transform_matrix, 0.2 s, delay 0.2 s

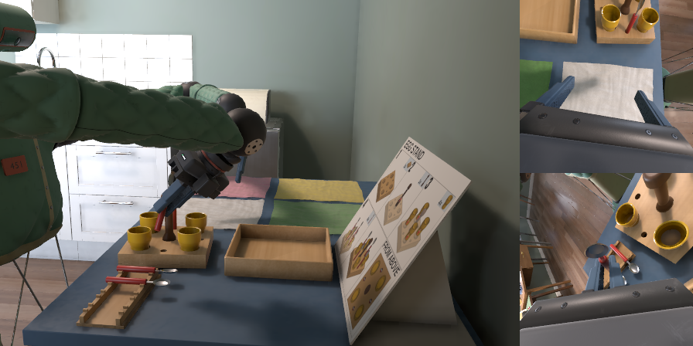R 609 -211 147, -70 -13 -70, 40 74 -54, 11. L 592 182 119, -2 -57 -82, -100 4 0, 109. Base. Camera 976 -1058 419, -20 95 -22, 98 21 2
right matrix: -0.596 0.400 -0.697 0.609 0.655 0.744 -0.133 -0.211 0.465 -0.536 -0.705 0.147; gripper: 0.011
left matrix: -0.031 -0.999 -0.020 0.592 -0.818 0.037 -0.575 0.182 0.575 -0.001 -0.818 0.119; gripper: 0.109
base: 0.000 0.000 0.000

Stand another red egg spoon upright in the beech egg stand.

right matrix: -0.687 0.213 -0.695 0.607 0.418 0.898 -0.139 -0.192 0.595 -0.386 -0.705 0.150; gripper: 0.007
left matrix: -0.031 -0.999 -0.020 0.592 -0.818 0.037 -0.574 0.182 0.574 -0.002 -0.819 0.119
